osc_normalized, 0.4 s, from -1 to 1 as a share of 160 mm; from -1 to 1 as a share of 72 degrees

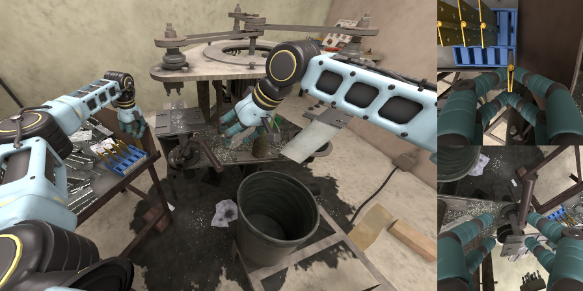R 473 179 297, 9 45 -89, -78 58 21, 39, tips 19 -28 131, 19 28 131, -19 28 131, -19 -28 131. L 467 624 147, 0 8 -100, 100 -3 0, 1, tips 19 9 130, 19 -8 131, -19 -7 130, -19 3 130. Base. Head 29 40. Camera 128 44 572, 67 36 -65, 48 -88 0

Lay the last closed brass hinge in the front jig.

[0.000, 0.000, 0.000, 0.000, 0.000, 0.000, 0.29, 0.000, 0.000, 0.000, 0.000, 0.000, 0.000, 0.000, 0.000, 0.000, 0.000, 0.000, 0.000, 0.021, -0.188, 0.513, 0.031, -0.090, 0.050, 1.00, 0.000, 0.000, 0.000, 0.000, 0.000, 0.000, 0.000, 0.000, 0.000, 0.000, 0.000, 0.000, 0.000, 0.000, 0.000, 0.000, 0.000]
